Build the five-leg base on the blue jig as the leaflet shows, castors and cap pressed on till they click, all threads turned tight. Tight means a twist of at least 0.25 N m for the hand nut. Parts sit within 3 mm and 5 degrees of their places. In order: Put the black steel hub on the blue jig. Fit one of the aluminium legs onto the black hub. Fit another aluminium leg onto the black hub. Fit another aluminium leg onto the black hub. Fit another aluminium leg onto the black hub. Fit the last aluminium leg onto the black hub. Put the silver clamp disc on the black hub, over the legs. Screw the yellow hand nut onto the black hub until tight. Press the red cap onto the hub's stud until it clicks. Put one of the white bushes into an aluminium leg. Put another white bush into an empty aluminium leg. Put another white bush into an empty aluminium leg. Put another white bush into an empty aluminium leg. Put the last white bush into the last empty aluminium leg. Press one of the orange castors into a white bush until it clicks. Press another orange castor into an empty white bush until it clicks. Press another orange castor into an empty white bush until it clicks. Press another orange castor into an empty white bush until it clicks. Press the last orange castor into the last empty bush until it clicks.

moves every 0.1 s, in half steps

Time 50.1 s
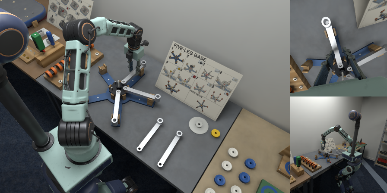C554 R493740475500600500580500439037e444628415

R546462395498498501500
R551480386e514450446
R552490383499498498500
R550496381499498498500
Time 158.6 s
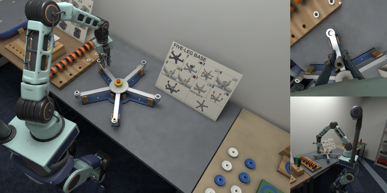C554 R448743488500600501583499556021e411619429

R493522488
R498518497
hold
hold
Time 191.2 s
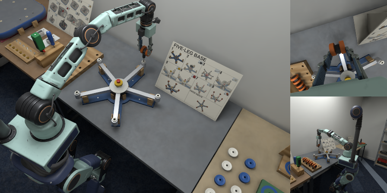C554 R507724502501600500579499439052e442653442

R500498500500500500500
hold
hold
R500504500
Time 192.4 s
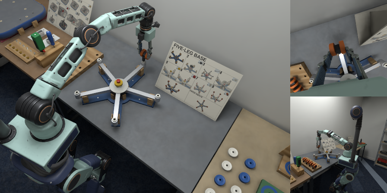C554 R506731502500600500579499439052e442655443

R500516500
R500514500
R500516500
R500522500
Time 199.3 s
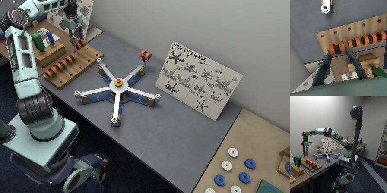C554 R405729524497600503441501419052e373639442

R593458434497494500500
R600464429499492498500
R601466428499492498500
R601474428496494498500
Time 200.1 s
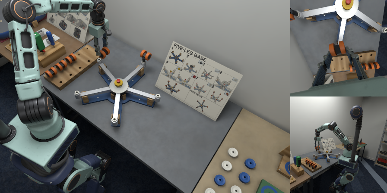C554 R448718492498600502449500414052e389621432

R604502428499492498500e551488494
R604502428499494498500e554492494
R604502426499494498500e555496496
R604502426499492498500
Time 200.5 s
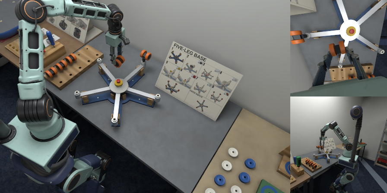C554 R467719478498600501453500411052e401619431

R604500426499492498500
R603500427500494497500
R603502427500494497500
R604502428499494498500
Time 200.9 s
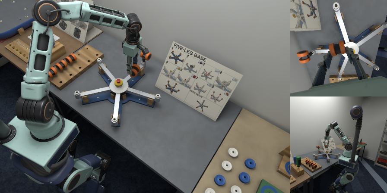C554 R490719461498600501458500409052e415620429

R604502428499492498500e569520498
R603504427500492497500
R601502428500494497500
R596502432499494496500
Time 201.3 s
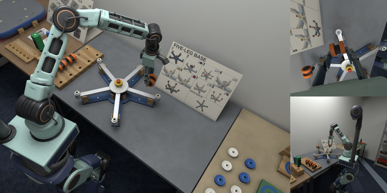C554 R512720445499600501464500407052e432625427

R584506441500494497500
R551516464
R524526482499500498500
R506518498
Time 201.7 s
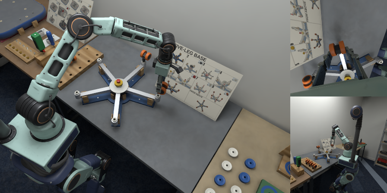C554 R527723433499600501467500406052e443629425

hold
hold
hold
R501502502
R502506503
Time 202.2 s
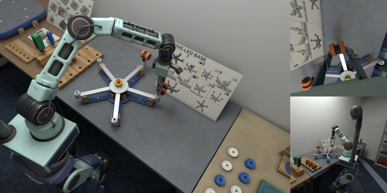C554 R527724433500600500467500406052e443630425

R501510502
R500514500
R500516500
R500518500
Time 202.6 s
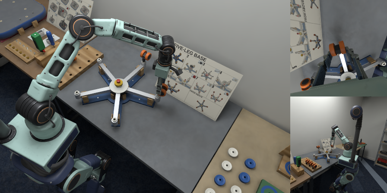C554 R528727434500600500467500406052e444631425

R500520500
R500520500
R500516500
R500514500
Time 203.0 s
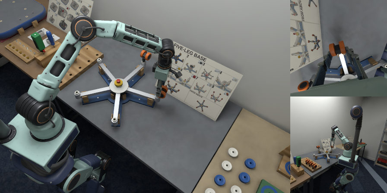C554 R528731434500600500467500406052e445632426

R500512500e500508507
R500512500e499508508
R500518500
R500522500
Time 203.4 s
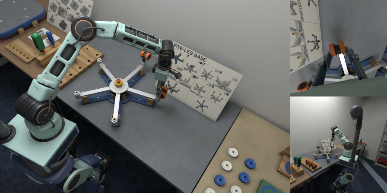C554 R528732434500600500467500406052e445633427

hold
hold
R500524500
R500526500
R500530500
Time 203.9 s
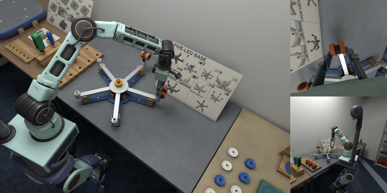C554 R527733434500600501467500406052e445633427

R501502502
hold
hold
hold
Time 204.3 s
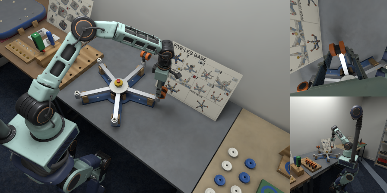C554 R527733434500600500467500406052e445633427

hold
hold
R500500500
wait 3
R500500500500500500510
R500500500500500500508
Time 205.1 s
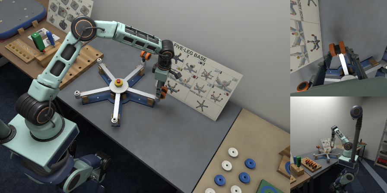C554 R527733434500600501467500406054e445633427

hold
hold
hold
hold
R500480500
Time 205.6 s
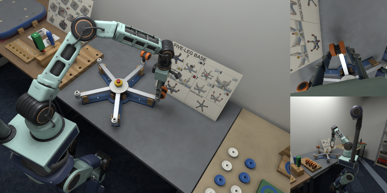C554 R527732434500600500467500406061e445633427

R500458500
R498432501
R495416504
R474418515
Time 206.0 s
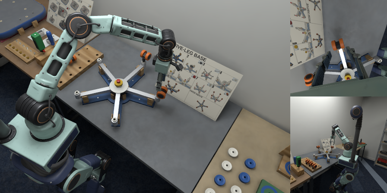C554 R527719434500600501467501406061e442628424

R448434527498502501500
R417466546498506501500e429466509
R397498556498508501500e417470513
R388512560501506502500e414474510
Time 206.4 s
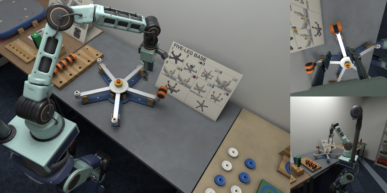C554 R507711445500600500463500407061e427620425

R389512559500506503500e420476503
R388512560500508503500e424480500
R388514560500508503500e426484499
R388514558500506503500e430488498
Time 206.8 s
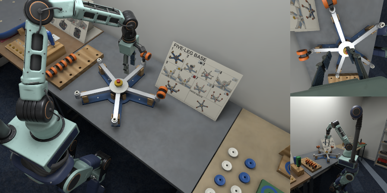C554 R483714459499600501457500410061e409615425

R388512558500506503500
R389512559500506503500
R389512559501506502500
R388512560501508502500
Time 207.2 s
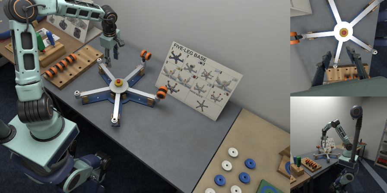C554 R459717472499600501453500412061e395613424

R385514560500508503500e441508502
R388514560500506503500e441514505
R389512559501506502500
R388512558501506502500
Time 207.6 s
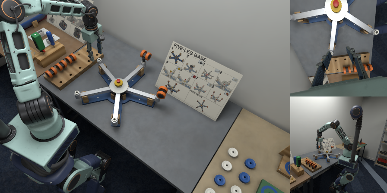C554 R434719486499600501448500414061e382615424

R388514560501508502500
R388514560501508502500
R389514559501506502500e451528512
R388512560501506502500e451534515
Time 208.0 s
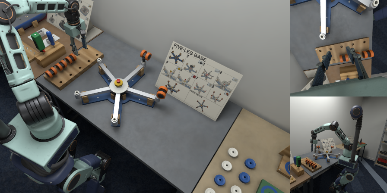C554 R410722500498600501444500417061e371621426

R391514558500506503500e457536515
R394520556501506502500e462538519
R408532550501506502500e467540520
R440552533e476540521
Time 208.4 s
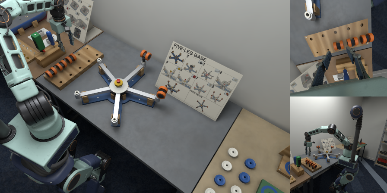C554 R390727510498600501440500420061e362630431

R474570515501502502500
R494562505
R500544500
R502522499
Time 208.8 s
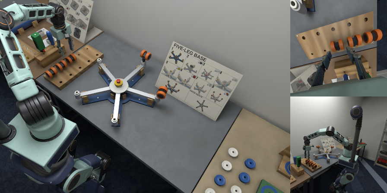C554 R386740512497600501439499420061e360636435

hold
hold
hold
R498512501501500502500
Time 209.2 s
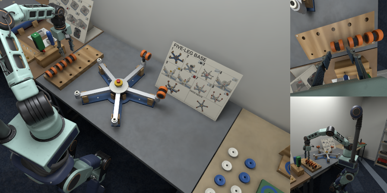C554 R387740513497600502440500420061e360636435

R500526503
R501534502
R501534502
R500530500
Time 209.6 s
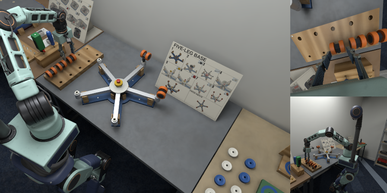C554 R387748513497600502439500420061e360639437

R500524500
R500512500
hold
hold
R500500500502500499460
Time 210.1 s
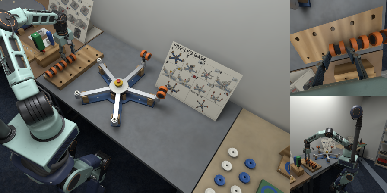C554 R387750513497600502440500420061e360640438

R500500500502500499460
R498498501500500500460
R498498501500500500490
R500500500500500500490
